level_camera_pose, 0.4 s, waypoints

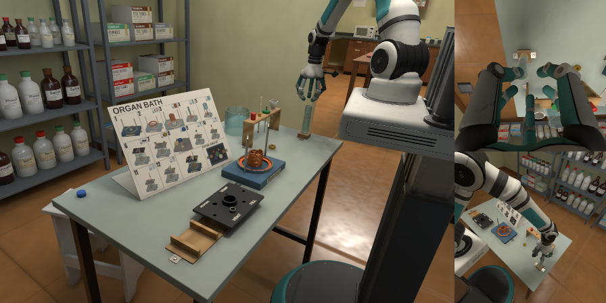R 386 347 1345, -1 100 -1, -100 -1 0, 48, tips 0 -32 147, 31 -10 146, 19 26 146, -19 26 146, -31 -10 146. Base. Camera 552, 2 43 90, 100 -5 0
R597587586499600499400499500048t500500500i500500500m500500500r500500500l500500500 B500500500

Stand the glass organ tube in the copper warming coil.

R600591591500600500400500500049r501500500
